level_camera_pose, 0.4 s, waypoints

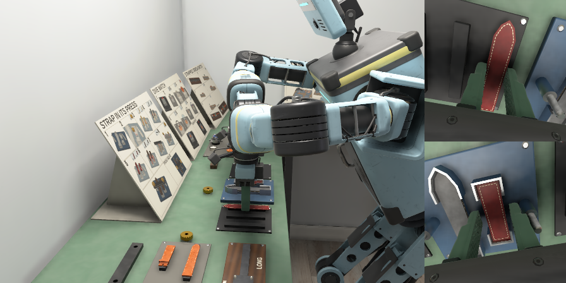R 100 466 1116, 0 100 -1, 13 1 99, 35. L 80 477 972, 0 100 0, 13 0 99, 23. Base. Camera 500, -1 30 96, 100 2 0
R525617529500600499513501599035 L520619493500600500513500599023 B500500500

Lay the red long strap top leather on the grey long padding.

R525605530500600499513501599035 L520609494500600500513500599020
